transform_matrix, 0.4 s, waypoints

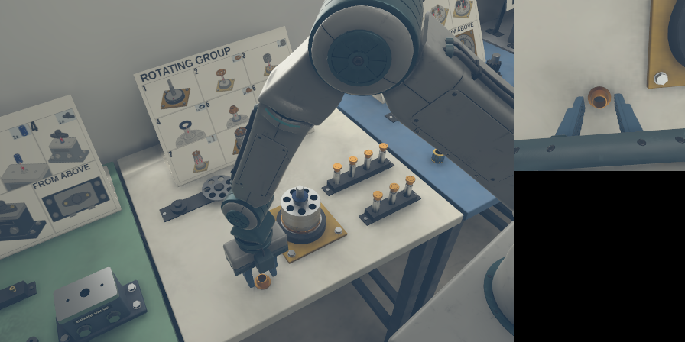R 440 253 27, 0 -1 -100, -19 -98 1, 40. Camera 51 473 746, 61 -38 -69, -60 -79 -10
matrix: 0.982 -0.189 -0.003 0.440 -0.189 -0.982 -0.011 0.253 -0.001 0.012 -1.000 0.027; gripper: 0.040

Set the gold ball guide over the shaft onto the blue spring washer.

matrix: 0.982 -0.190 -0.001 0.439 -0.190 -0.982 -0.010 0.251 0.001 0.011 -1.000 0.016
